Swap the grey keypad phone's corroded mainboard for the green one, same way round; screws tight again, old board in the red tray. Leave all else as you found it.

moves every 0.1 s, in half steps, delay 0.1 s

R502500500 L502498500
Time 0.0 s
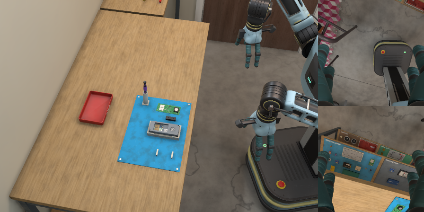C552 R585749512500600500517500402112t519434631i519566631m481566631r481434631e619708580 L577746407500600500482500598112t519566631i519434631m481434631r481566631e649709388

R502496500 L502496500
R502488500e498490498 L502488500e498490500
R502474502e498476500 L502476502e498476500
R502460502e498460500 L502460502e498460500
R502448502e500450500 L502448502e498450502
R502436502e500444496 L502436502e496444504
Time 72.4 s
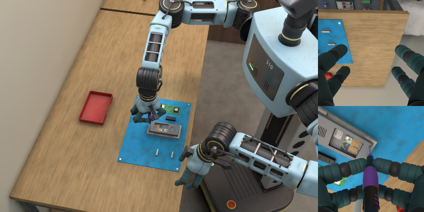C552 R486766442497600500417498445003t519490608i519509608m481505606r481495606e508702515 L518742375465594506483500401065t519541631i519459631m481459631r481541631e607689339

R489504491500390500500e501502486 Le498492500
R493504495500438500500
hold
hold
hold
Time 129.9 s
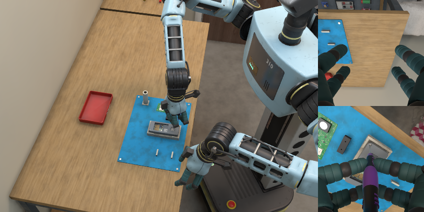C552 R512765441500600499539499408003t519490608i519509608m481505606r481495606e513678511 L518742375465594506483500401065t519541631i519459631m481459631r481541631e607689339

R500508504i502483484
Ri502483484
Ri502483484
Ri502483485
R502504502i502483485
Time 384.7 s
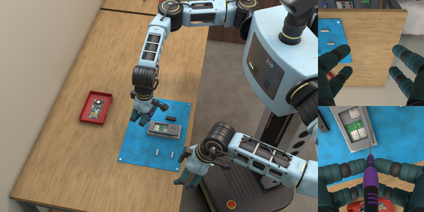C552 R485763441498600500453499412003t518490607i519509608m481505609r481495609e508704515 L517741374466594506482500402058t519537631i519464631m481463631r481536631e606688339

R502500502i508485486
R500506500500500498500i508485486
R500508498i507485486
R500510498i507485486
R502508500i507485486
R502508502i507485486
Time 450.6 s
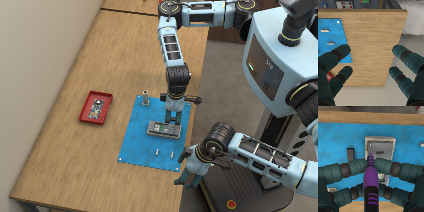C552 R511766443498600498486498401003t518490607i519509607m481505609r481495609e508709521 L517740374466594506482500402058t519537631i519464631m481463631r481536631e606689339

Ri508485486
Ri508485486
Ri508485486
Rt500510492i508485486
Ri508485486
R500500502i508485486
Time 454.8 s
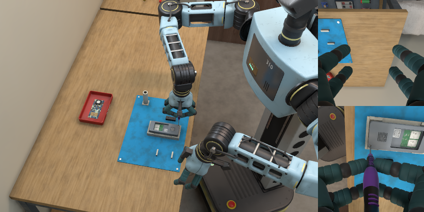C552 R517766447499600501404499529003t518490607i519509607m481505609r481495609e508711522 L517741374466594506482500402058t519537631i519464631m481463631r481536631e606689339

R521504488502660500500i508485486
R519504484502658500500i508485486
R515504483502658500500i508485486
R510504479500658500500i508485486
R502504480500660500500i508485486
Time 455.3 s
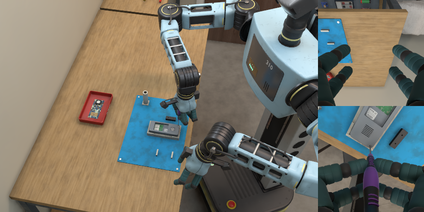C552 R520766444501600502482499598003t518490607i519509607m481505609r481495609e508712518 L517741374466594506482500402058t519537631i519464631m481463631r481536631e606690339

R498504478500660500500i508485486
R492504481500660498500i508485486
R488504483500660498500i508485486
R483504485500660498500i508485486
R481504490500658500500i508485486
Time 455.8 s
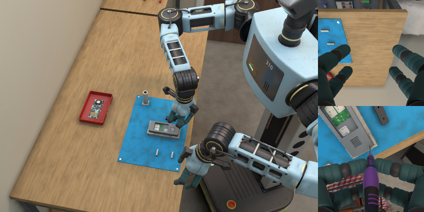C552 R519766439502600500580499561003t518490607i519509607m481505609r481495609e508714515 L517741374466594506482500402058t519537631i519464631m481463631r481536631e606690339

R477504494500658500500i508485486
R478504500500658500500i508485486
R476504506500660500500i508485486
R477504512500660500500i508485486
R479504516500660500500i508485486
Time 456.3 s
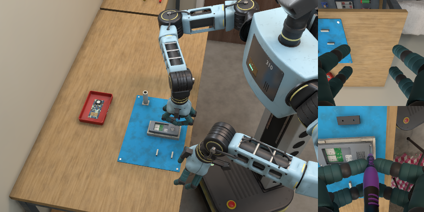C552 R514766439501600498590499457003t518490607i519509607m481505609r481495609e509716516 L517741374466594506482500402058t519537631i519464631m481463631r481536631e606690339

R483504518500648500500i508485486
R489504515498606500500i508485486
Ri508485486
Ri508485486
R500504504500508500500i508485486
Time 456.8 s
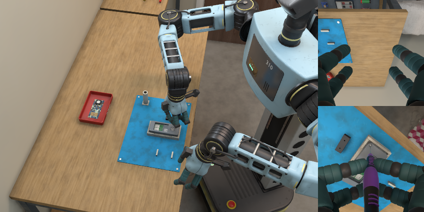C552 R512766441500600498544498410003t518490607i519509607m481505609r481495609e509718518 L517741374466594506482500402058t519537631i519464631m481463631r481536631e606690339

Ri508485486
Ri508485486
Ri508485486
Ri508485486
R500502504i508485486
R500498504i508485486
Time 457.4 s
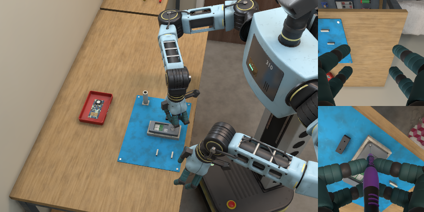C552 R512766441500600498542498409003t518490607i519509607m481505609r481495609e509718518 L517741374466594506482500402058t519537631i519464631m481463631r481536631e606690339

Ri508485486
R498498504i508485486
R494498505i508485486
R492498505i508485486
R490496505i508485486
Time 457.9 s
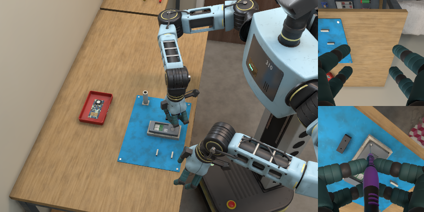C552 R511766441500600498542498409003t518490607i519509607m481505609r481495609e509717519 L517741374466594506482500402058t519537631i519464631m481463631r481536631e606690339

R492494503i508485486
R496494502500490502500i508485486
R502494500500478502500i508485486
R508496495500446500500i508485486
R513496491500406500500i508485486
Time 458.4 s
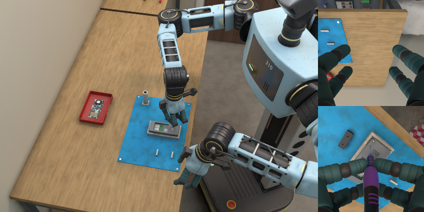C552 R510765441499600498552499415003t518490607i519509607m481505609r481495609e509717518 L517741374466594506482500402058t519537631i519464631m481463631r481536631e606690339

R519496488500372500500i508485486
R521496490500354500500i508485486
R523494492500348500500i508485486
R526494498498348500500i508485486
R526494502498346500500i508485486
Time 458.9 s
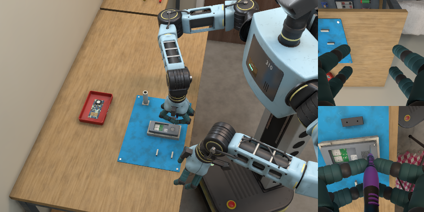C552 R514764439501600499600499493003t518490607i519509607m481505609r481495609e508715516 L517741374466594506482500402058t519537631i519464631m481463631r481536631e606690339

R527496508500346500500i508485486
R525496514500346500500i508485486
R522496518500346500500i508485486
R518496520500346500500i508485486
R512496523500346500500i508485486
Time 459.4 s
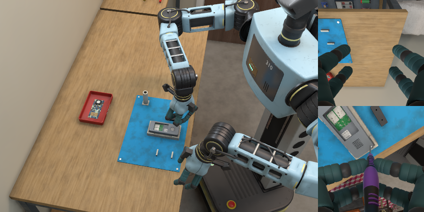C552 R519763441502600500554499584003t518490607i519509607m481505609r481495609e508714517 L517741374466594506482500402058t519537631i519464631m481463631r481536631e606690339

R508498525500346500500i508485486
R504498526500346498500i508485486
R498500526500346498500i508485486
R494500523500346500500i508485486
R490500521500346500500i508485486
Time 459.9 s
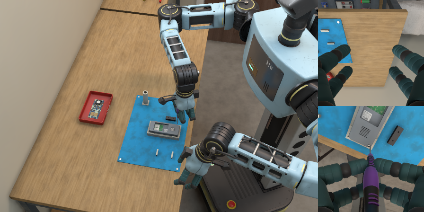C552 R519763445501600502452499588003t518490607i519509607m481505609r481495609e508712520 L517741374466594506482500402058t519537631i519464631m481463631r481536631e606690339

R485498517500346500500i508485486
R483498514500346500500i508485486e499484516
R479498510498346500500i508485486
R478500504498346500500i508485486
R480498500500346500500i508485486
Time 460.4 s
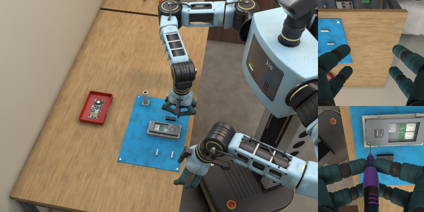C552 R515763448499600501400499500003t518490607i519509607m481505609r481495609e508710523 L517741374466594506482500402058t519537631i519464631m481463631r481536631e606690339

R481498494500346500500i508485486
R483498489500346500500i508485486
R485500485500346500500i508485486
R488500481500346500500i508485486
R493500485500374500500i508485486
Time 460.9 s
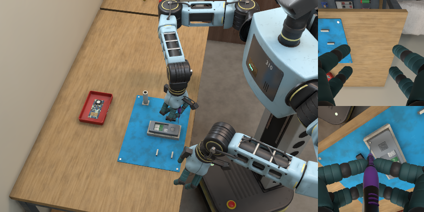C552 R512763445498600500452499412003t518490607i519509607m481505609r481495609e508709522 L517741374466594506482500402058t519537631i519464631m481463631r481536631e606690339

R497498490498422500500i508485486
R500498498498464500500i508485486
Ri508485486
Ri508485486
Ri508485486
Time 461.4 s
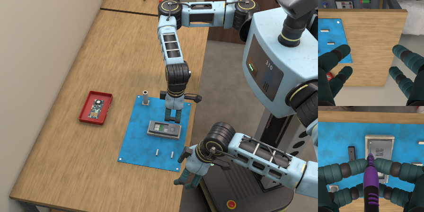C552 R511763444499600498485498401003t518490607i519509607m481505609r481495609e508709521 L517741374466594506482500402058t519537631i519464631m481463631r481536631e606690339

R502500502i508485486
R502504500i508485486
R504510500i508485486
R504512500i508485486
R504510502500498500500i508485486
R502508502i508485486
R500506502i508485486
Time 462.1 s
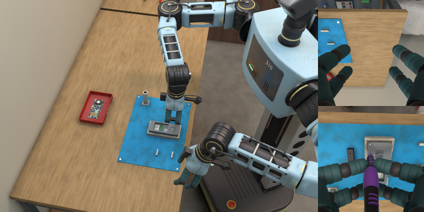C552 R511765443499600499485498401003t518490607i519509607m481505609r481495609e508710521 L517741374466594506482500402058t519537631i519464631m481463631r481536631e606690339

R500506502i508485486
R500508502i508485486
Ri508485486
Ri508485486
Ri508485486
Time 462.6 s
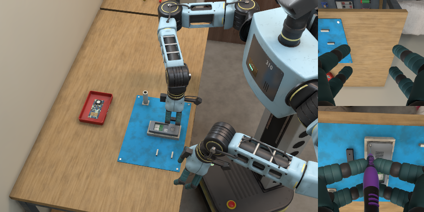C552 R511766443499600498486498401003t518490607i519509607m481505609r481495609e508710521 L517740374465594506482500402058t519537631i519464631m481463631r481536631e606690339

Ri508485486
Ri508485486
Ri508485486
Ri508485486
Ri508485486
Ri508485486
Ri508485486
Ri508485486
Ri508485486
R502504504500504502500i508485486
R505504508500540502500i508485486
R507504515500588502500i508485486
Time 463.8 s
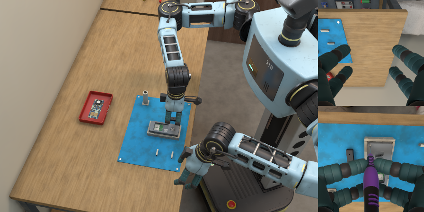C552 R511766443499600498482498402003t518490607i519509607m481505609r481495609e508711521 L517741374466594506482500402058t519537631i519464631m481463631r481536631e606690339

R510504521502628500500i508485486
R514504523502648500500i508485486
R518504519500656500500i508485486
R521504514500658500500i508485486
R525504510500660500500i508485486
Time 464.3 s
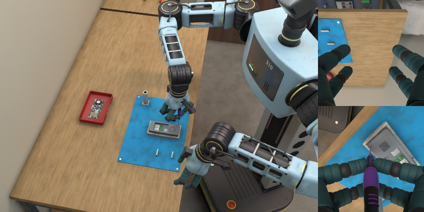C552 R514766447498600500409498459003t518490607i519509607m481505609r481495609e508712523 L517741374466594506482500402058t519537631i519464631m481463631r481536631e606690339

R527504506502660500500i508485486
R526504500502660500500i508485486
R526504494502658500500i508485486e501508484
R521504490502658500500i508485486e500508482
R519504486500658500500i508485486e500506482
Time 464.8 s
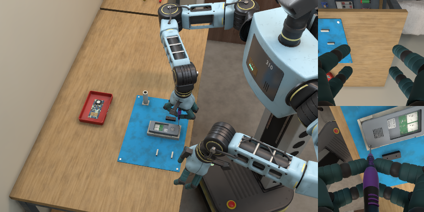C552 R519766446500600502422499562003t518490607i519509607m481505609r481495609e508714521 L517740374466594506482500402058t519537631i519464631m481463631r481536631e606689339

R515504483500660500500i508485486
R510504479500660500500i508485486
R504504478500660500500i508485486
R500506478500660498500i508485486
R494506480500660498500i508485486
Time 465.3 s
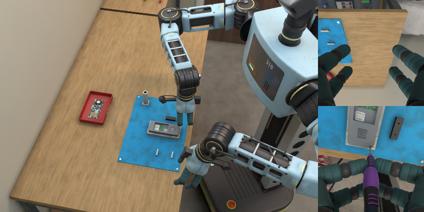C552 R520766442501600501520499598003t518490607i519509607m481505609r481495609e509715517 L517741374466594506482500402058t519537631i519464631m481463631r481536631e606689339

R490504483500658498500i508485486
R485504485500658498500i508485486
R481506488500658500500i508485486
R479506494500660500500i508485486
R478506498500660500500i508485486
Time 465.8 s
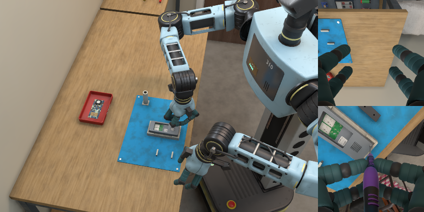C552 R517766438501600499596499528003t518490607i519509607m481505609r481495609e509718515 L517741374466594506482500402058t519537631i519464631m481463631r481536631e606689339

R476504504500660500500i508485486
R477506508500660500500i508485486
R479506514498660500500i508485486
R483506518498656500500i508485486
R487506517498620500500i508485486
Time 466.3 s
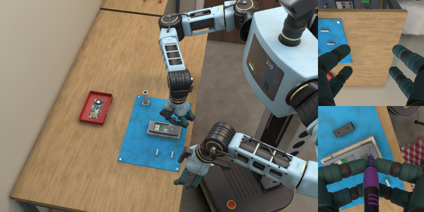C552 R513766439500600498568499427003t518490607i519509607m481505609r481495609e509720516 L517741374466594506482500402058t519537631i519464631m481463631r481536631e606689339

R493506513500572500500i508485486
Ri508485486
Ri508485486
Ri508485486
Ri508485486
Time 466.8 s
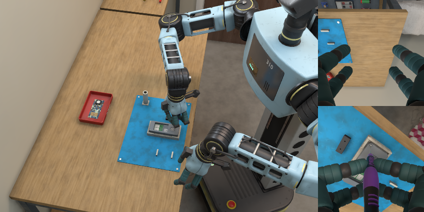C552 R512766441500600498543499410003t518490607i519509607m481505609r481495609e510721517 L517741374466594506482500402058t519537631i519464631m481463631r481536631e606689339

Ri508485486
R502504502i508485486
R502500502i508485486
R500498502i508485486
R498498502i508485486
R496498504i508485486
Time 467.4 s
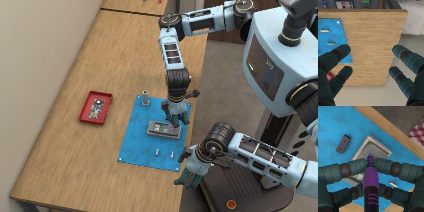C552 R512766441500600498542499409003t518490607i519509607m481505609r481495609e510721517 L517741374466594506482500402058t519537631i519464631m481463631r481536631e606689339

R492498505i508485486
R492498505i508485486
R492496505i508485486
R496494502498496500500i508485486
R500494500498484500500i508485486
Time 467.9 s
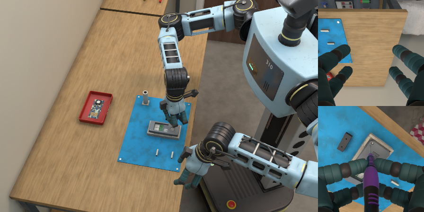C552 R510765441499600498543499410003t518490607i519509607m481505609r481495609e510721518 L517741374466594506482500402058t519537631i519464631m481463631r481536631e606689339

R504494496500458500500i508485486
R509496491500416500500i508485486
R515496489500380500500i508485486
R521496490500358500500i508485486
R525494492500350500500i508485486
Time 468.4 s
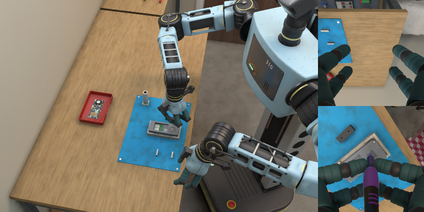C552 R511765439500600498579499439003t518490607i519509607m481505609r481495609e509719516 L517741374466594506482500402058t519537631i519464631m481463631r481536631e606689339

R526494496498348500500i508485486
R526494502498346500500t500510493i508485486
R527496508500346500500i508485486
R525494512500346500500i508485486
R522494516500346500500i508485486
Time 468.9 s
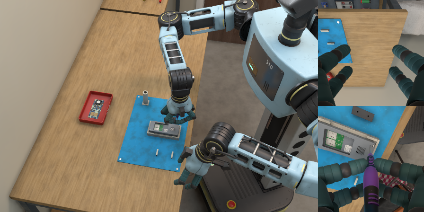C552 R516764439502600499592499539003t518490607i519509607m481505609r481495609e509717515 L517741374466594506482500402058t519537631i519464631m481463631r481536631e606689339

R518496520500346500500i508485486
R514498523500346498500i508485486
R510498525500346498500i508485486
R506498526500346498500i508485486
R500498524500346500500i508485486
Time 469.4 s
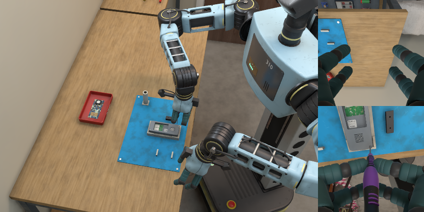C552 R519763443502600501510498600003t518490607i519509607m481505609r481495609e508715518 L517741374466594506482500402058t519537631i519464631m481463631r481536631e606689339

R496500524498346500500i508485486
R490500521498346500500i508485486
R486500519500346500500i508485486
R483498514500346500500i508485486
R481498510500346500500i508485486
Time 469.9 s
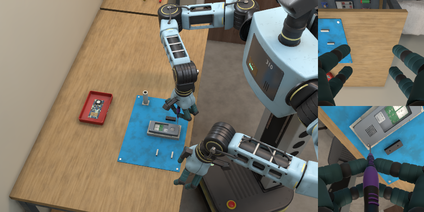C552 R518763447500600502417499556003t518490607i519509607m481505609r481495609e508713522 L517741374466594506482500402058t519537631i519464631m481463631r481536631e606689339

R480498506500346500500i508485486
R480500502500346500500i508485486
R482500496500346500500i508485486
R481500490500346500500i508485486
R483498485500346500500i508485486
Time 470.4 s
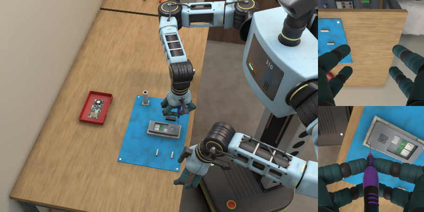C552 R513763447498600501411499454003t518490607i519509607m481505609r481495609e508711522 L517741374466594506482500402058t519537631i519464631m481463631r481536631e606689339

R486498483500346500500i508485486
R493498485498362500500i508485486
R497500490498406500500i508485486
R500500496i508485486
Ri508485486
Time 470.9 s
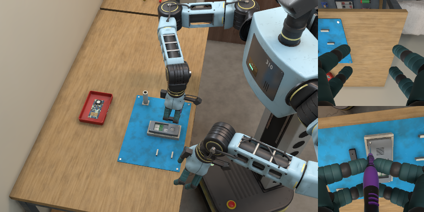C552 R511763443498600499481498402003t518490607i519509607m481505609r481495609e508711521 L517741374466594506482500402058t519537631i519464631m481463631r481536631e606689339

Ri508485486
Ri508485486
R502498502500500500500i508485486
R502502502i508485486
R504506500i508485486
R504510500i508485486
R504510500i508485486
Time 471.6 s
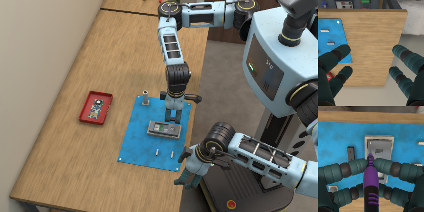C552 R511764443498600499485498401003t518490607i519509607m481505609r481495609e508711520 L517741374466594506482500402058t519537631i519464631m481463631r481536631e606689339

R502508502i508485486
R500506502i508485486
R500506502i508485486
R500508502i508485486
Ri508485486
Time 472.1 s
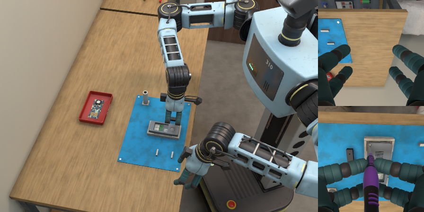C552 R511766443498600499485498401003t518490607i519509607m481505609r481495609e508712520 L517741374466594506482500402058t519537631i519464631m481463631r481536631e606689339

Ri508485486
Ri508485486
Ri508485486
Ri508485486
Ri508485486
R503504506500516500500i508485486
R505504512502562500500i508485486
